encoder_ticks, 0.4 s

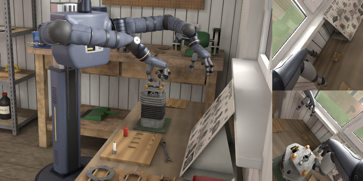R joints 101 32 -104 107 72 -40 36, 537 9 205, 9 10 -99, 64 76 13, 9, tips 17 30 106, 18 64 107, 6 43 74, -10 40 66, -21 39 60. L joints 105 70 -104 109 70 -59 43, 555 331 208, -1 0 -100, -100 4 1, 94, tips 15 8 124, 24 -101 125, 6 -101 125, -10 -41 66, -21 -39 60. Torso joints 639. Base. Camera 1395 -1182 608, -61 74 -29, 76 65 4
3200,2416,867,3264,2864,1588,2459,9,17,30,106,18,64,107,6,43,74,-10,40,66,-21,39,60,3237,2845,863,3292,2849,1374,2543,94,15,8,124,24,-101,125,6,-101,125,-10,-41,66,-21,-39,60,639,0,0,2048

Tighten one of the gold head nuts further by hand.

3195,2411,890,3224,3124,1597,2095,10,17,30,106,18,64,107,6,44,74,-10,40,66,-21,39,60,3237,2845,863,3292,2849,1374,2543,94,15,7,124,24,-101,125,6,-101,125,-10,-41,66,-21,-39,59,639,0,0,2048
